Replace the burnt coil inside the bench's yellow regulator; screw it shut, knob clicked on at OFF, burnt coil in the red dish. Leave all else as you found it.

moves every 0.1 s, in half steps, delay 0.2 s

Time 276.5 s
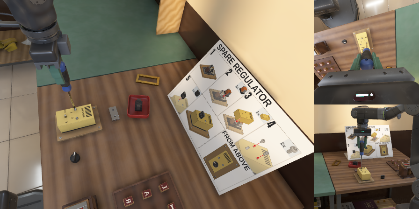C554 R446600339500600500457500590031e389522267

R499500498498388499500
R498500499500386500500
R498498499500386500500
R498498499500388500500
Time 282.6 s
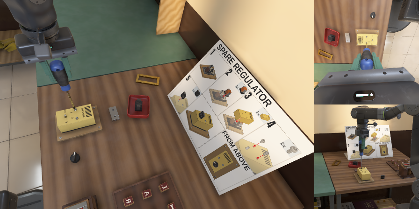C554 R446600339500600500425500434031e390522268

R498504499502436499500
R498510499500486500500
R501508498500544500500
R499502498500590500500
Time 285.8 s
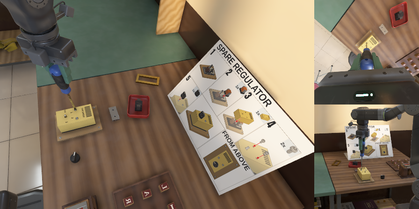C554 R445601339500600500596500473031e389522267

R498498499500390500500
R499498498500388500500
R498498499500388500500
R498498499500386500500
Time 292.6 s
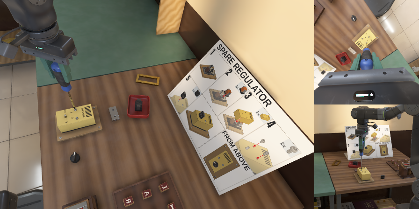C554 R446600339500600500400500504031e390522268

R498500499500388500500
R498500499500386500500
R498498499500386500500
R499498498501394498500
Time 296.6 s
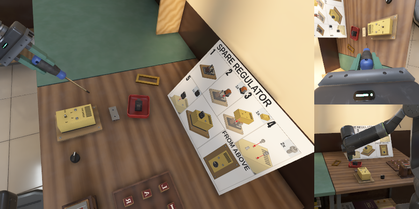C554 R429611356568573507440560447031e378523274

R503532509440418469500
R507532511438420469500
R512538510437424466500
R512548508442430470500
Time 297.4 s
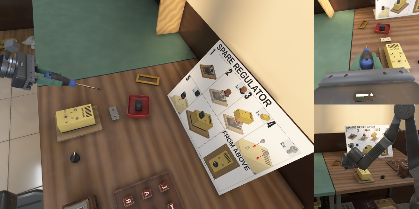C554 R431630361575559530537500407031e381526285

hold
hold
R501498498500500500508
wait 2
R498500499
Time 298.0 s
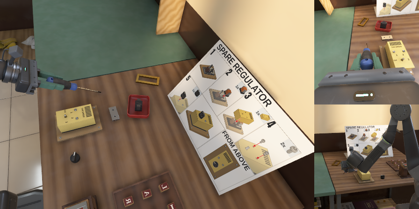C554 R431632361575559530537500407031e381527287

R495508496
R489518495
R481532492
R478544491
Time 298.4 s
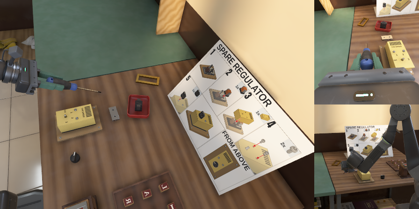C554 R430634360575559530537500407032e381528288

R478552489
R481554492
R485550493
R491542495
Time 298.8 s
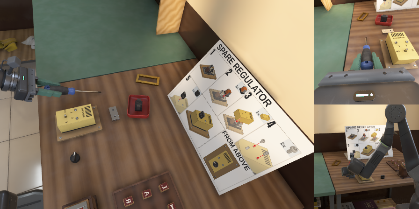C554 R426644359575558530537500407032e380532297

R495530496
R497520497
hold
hold
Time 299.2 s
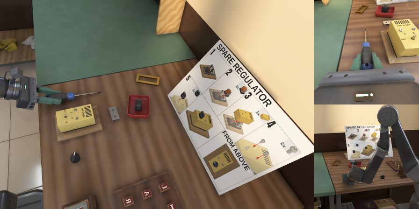C554 R424652358575559530537500407032e380536303

hold
R501500498500500500518
hold
hold
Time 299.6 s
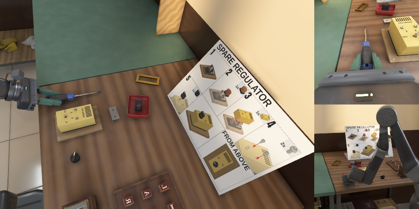C554 R424653358575559530537500407032e380536303

hold
hold
R499498498
hold
hold
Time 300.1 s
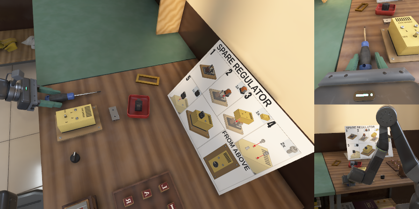C554 R424653358575559530537500407050e380536303

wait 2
R500498500499500504500
R498498499497500511500
R499500498492500520500
R497502495486500531500
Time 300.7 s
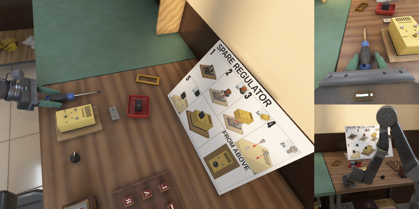C554 R424653358574561529537500407050e380535302

R497500497484500539500
R494500498486500538500
R494500498487500536500
R497500497486500533500
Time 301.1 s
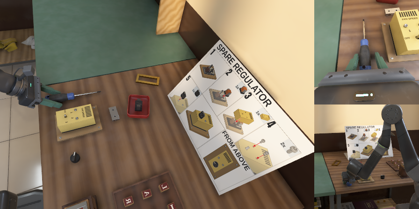C554 R424653357556580522537500407050e381531295

R497500495486500533500
R495500496485500537500
R493500496483500541500
R493500496483500543500
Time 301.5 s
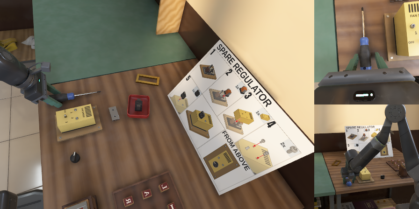C554 R423653357534593513537500407050e383530293

R492500498485500537500
R492500498489500528500
R495498496493500517500
hold
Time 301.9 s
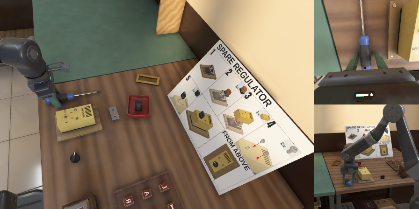C554 R422654357505600502538500407050e389532295

R499500498499500502500
hold
hold
R500498500
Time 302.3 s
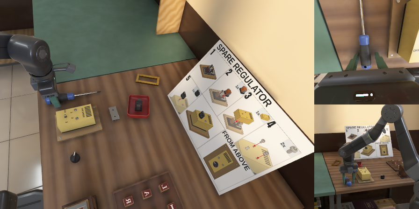C554 R421654357500600500538500407050e390532296

R499498502500502500500
R497498503
R497498503500502500500
hold
hold
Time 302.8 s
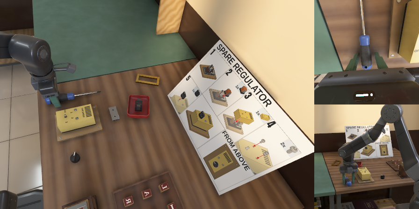C554 R421654358500600500537500407050e390533297

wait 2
R499498498501502498460
R499498498501502498460
R499498498500500500460
R498498499500498500460
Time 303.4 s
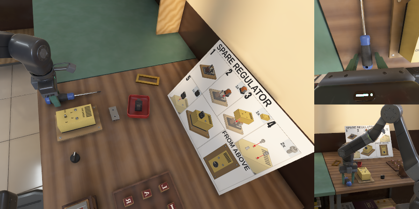C554 R421654358500600500535500406050e390532296

R498498499500500500490
R501498498500500500490
R501498498500500500490
hold
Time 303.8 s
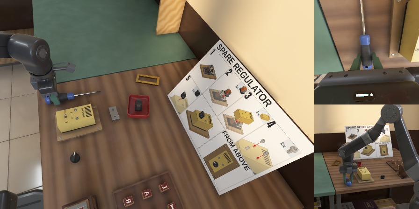C554 R421653358500600500536500407032e390533297

hold
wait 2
R499494498
R499486498
R498462499
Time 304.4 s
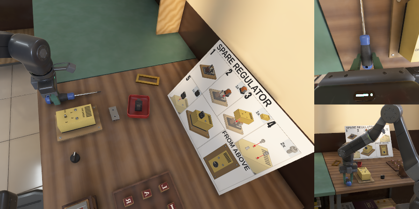C554 R421653358500600500536500407032e390532296

R501438498
R504418495500506500500
R516414490500518500500
R549442475500552500500
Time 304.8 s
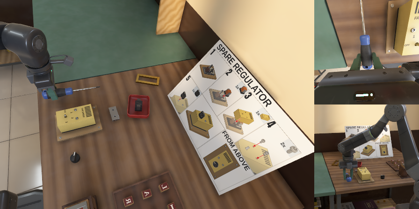C554 R421641357500600500534500406032e388529289

R583476460498588499500
R597494454498604499500
R600498453498606499500
R600500453499606498500
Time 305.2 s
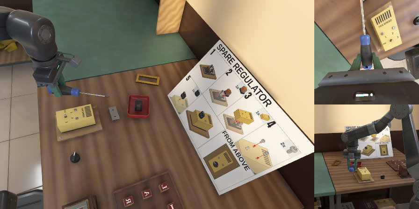C554 R437633350499600499477499403032e393527284

R600500453499606498500
R600498453501606498500
R602498454501606498500
R602498454501606496500
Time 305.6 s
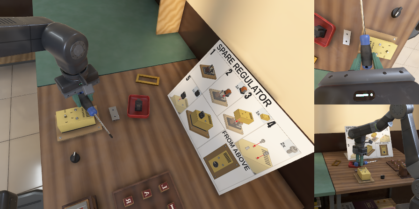C554 R460633340499600500413499450032e403529283

R602498454501606496500
R602500454501606498500
R602504454502608499500
R600514453502608499500
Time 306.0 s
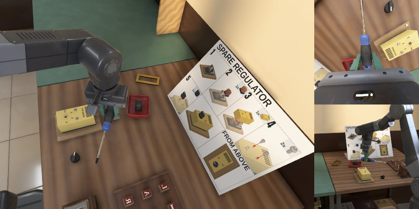C554 R483633330500600501404500529032e414532283

R596526454501604498500
R579548461498588501500
R556564473497568503500
R529568486499538502500
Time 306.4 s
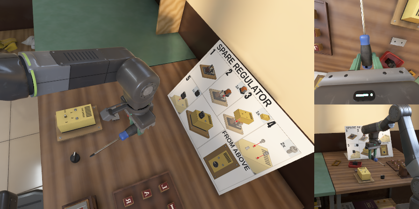C554 R503640321501600501452500588032e428540284

R508558494501512498500
R498536499501502498500
R498514501
R498504499
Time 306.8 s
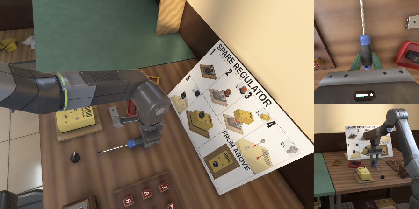C554 R508652319501600500468500595032e435545287

hold
hold
R498498499500500500520
hold
hold
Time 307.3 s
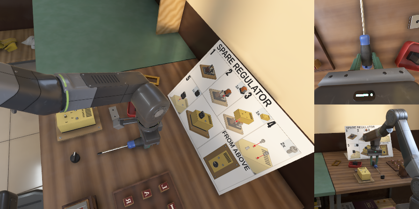C554 R508653319501600500468500595032e435545287

hold
R498500499
hold
hold
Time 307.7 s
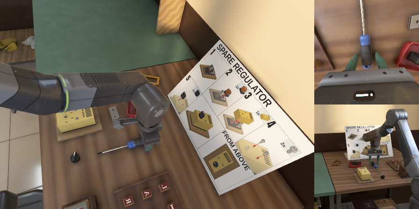C554 R508653319500600500468500595052e435545287

hold
R498482499
R496462499498498499500
R487436494495488496500
R472420489487470494500
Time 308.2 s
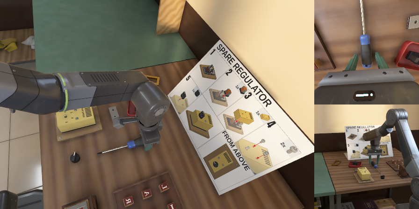C554 R507650319501600500467500594052e434544286

R446438477472440487500
R424470469462414482500
R416488468457400483500
R417496471455398489500
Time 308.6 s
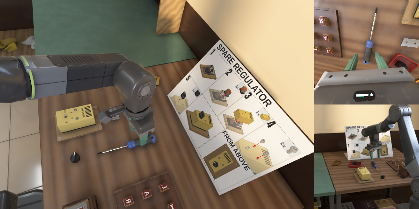C554 R496637315513598484432521571052e419535283

R421498472456398493500
R422498474457398495500
R422496476457398497500
R423498479457398497500
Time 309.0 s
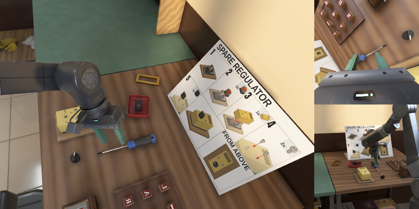C554 R479637308538588473408538492052e403527278

R422498481457398497500
R420498482456398499500
R420500482456398499500
R422500482461404499500
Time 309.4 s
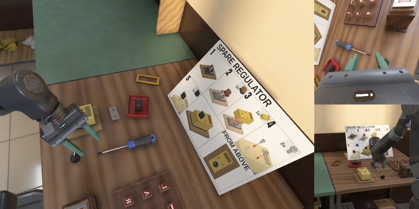C554 R462636304558580484446523419052e390522267

R437500487471426498500
R459500492482452499500
R480500496490476499500
hold
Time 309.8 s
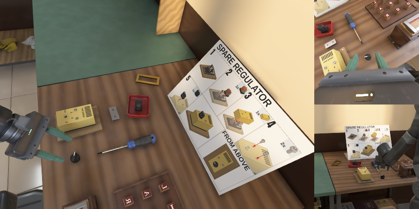C554 R448636301564576501500501400052e382519254

hold
hold
R506514502502500501497
R514530502
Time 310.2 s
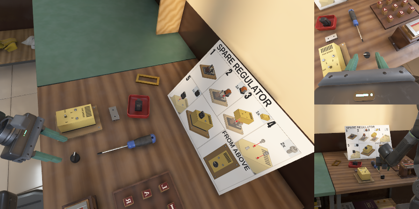C554 R447636301565576502503500400052e382519254

R518544501
R521552500
R519550499
R516542501
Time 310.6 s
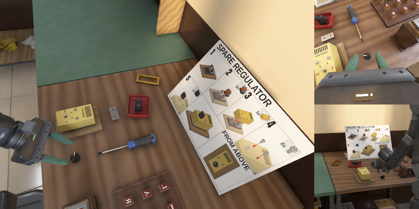C554 R451645302565576502503500400049e390521264

R510528501500500500500
R504516499
R501506498
hold
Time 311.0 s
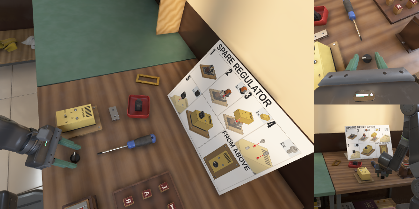C554 R454652302565576502503500400049e398524271

hold
R500500500500500500460
R500500500500500500460
R498500499500500500460
R498498499
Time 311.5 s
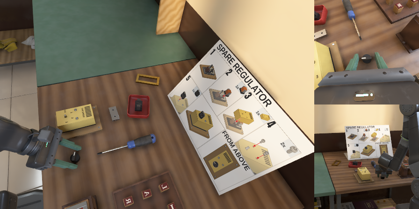C554 R454653302564577502503500400049e399524271

hold
hold
hold
R498500499500500500460
R498500499500500500472
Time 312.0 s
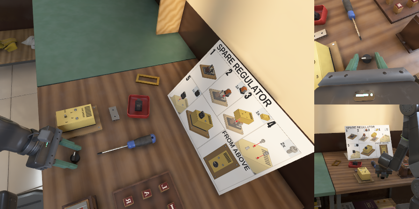C554 R454653301564577502503500400034e398524271

hold
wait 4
R500496500
R500488500
R500466500
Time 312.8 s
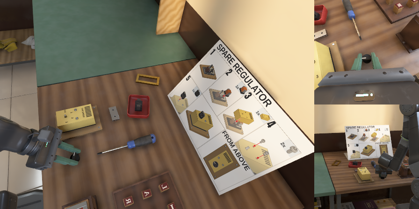C554 R454652301564577502503500400028e398524271

R498444501
R496426507500498500500
R492418519500494500500
R483422537500488500500
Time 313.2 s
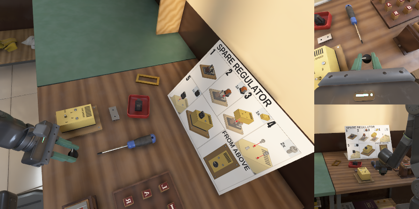C554 R454641302564577503504500400028e388520261

R476432558498482499500
R469454581498474499500
R462480597500468500500
R462500599502468501500
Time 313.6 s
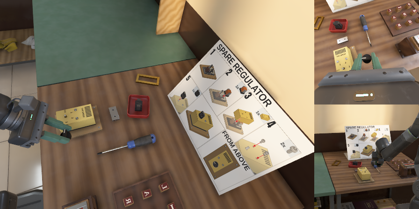C554 R449627315563577511518500402028e380519251

R465514588502472501500
R477528554500482500500
R492536519
R499528502502498501500
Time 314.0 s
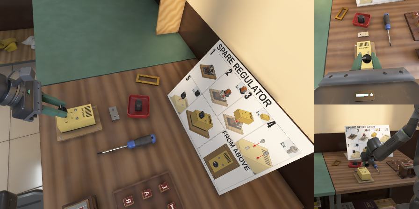C554 R442629332560577523537499407028e382520260

R501516498
hold
hold
hold
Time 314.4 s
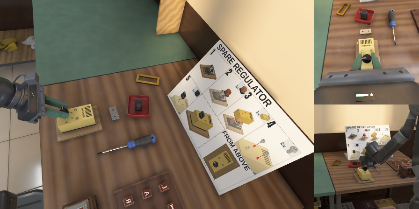C554 R442634333560577524537500407028e384520264

R498500499
R498502499
R498506499
R500508500
R500508500
R499506498
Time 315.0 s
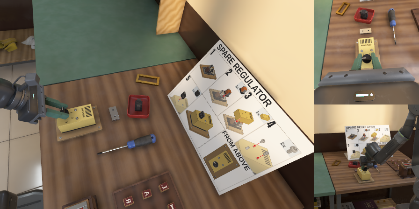C554 R442635333560577524537500407028e384521265

hold
R500500500
hold
hold
R498504499
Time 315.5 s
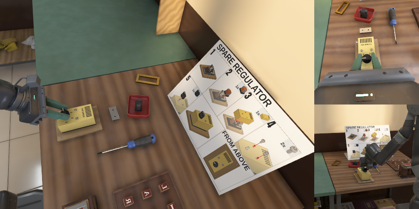C554 R442636333560577524537500407028e385521266

R498510499
R500512500
R500512500
R498514499
R498516499
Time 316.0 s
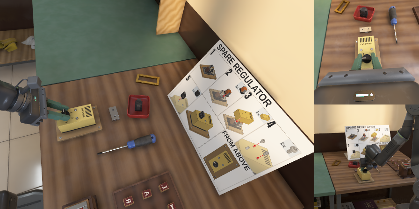C554 R442637333560576524537500407028e385521267

hold
R500514500
R500510500
R500504500
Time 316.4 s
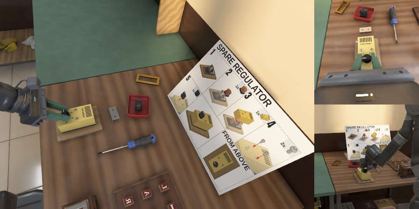C554 R442637333560576525537500407028e386521268

R500500500
R500496500
hold
hold
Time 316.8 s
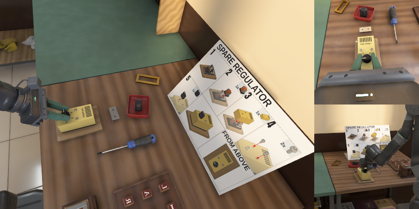C554 R442637333560576524537500407028e385521267

R498496499500500500540
R498498499500500500540
R498498499500500500540
R498498499500500500536
hold
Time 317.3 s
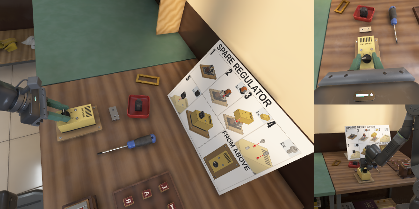C554 R442637333560576524537500407056e385521267

hold
hold
hold
R495488496
